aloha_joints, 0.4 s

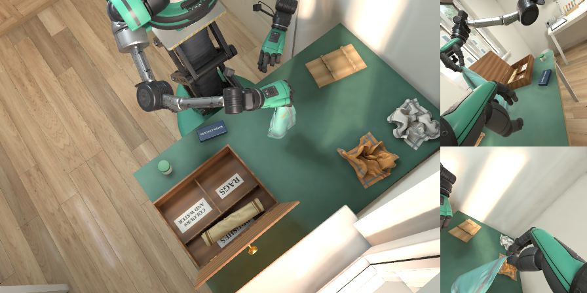R joints 67 19 -38 78 85 -74 -35, 564 17 1160, 10 33 -94, 23 91 35, 0, tips 15 39 126, 24 50 125, 8 50 126, -10 43 56, -22 42 51. L joints -7 62 -10 137 74 -42 -22, 348 114 989, 18 -28 -94, -47 82 -34, 36, tips 15 -22 124, 24 -72 125, 6 -72 125, -10 -40 66, -21 -39 60. Torso joints 334. Base. Camera 944 -353 2203, -34 11 -93, 58 80 -12
[-0.125, 1.090, -0.171, 2.395, 1.299, -0.739, -0.382, 0.37, 0.015, -0.022, 0.124, 0.024, -0.072, 0.125, 0.006, -0.072, 0.125, -0.010, -0.040, 0.066, -0.021, -0.039, 0.060, 1.164, 0.329, -0.670, 1.356, 1.477, -1.285, -0.612, 0.00, 0.015, 0.039, 0.126, 0.024, 0.050, 0.125, 0.008, 0.050, 0.126, -0.010, 0.043, 0.056, -0.022, 0.042, 0.051, 0.334, 0.000, 0.000, 0.000]

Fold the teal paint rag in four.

[-0.117, 1.086, -0.178, 2.391, 1.298, -0.743, -0.382, 0.38, 0.015, -0.021, 0.124, 0.024, -0.073, 0.125, 0.006, -0.072, 0.125, -0.010, -0.040, 0.066, -0.021, -0.039, 0.060, 1.184, 0.308, -0.671, 1.297, 1.479, -1.285, -0.643, 0.00, 0.017, 0.062, 0.117, 0.021, 0.042, 0.122, 0.005, 0.038, 0.120, -0.010, 0.043, 0.055, -0.022, 0.042, 0.051, 0.334, -0.010, -0.001, 0.000]
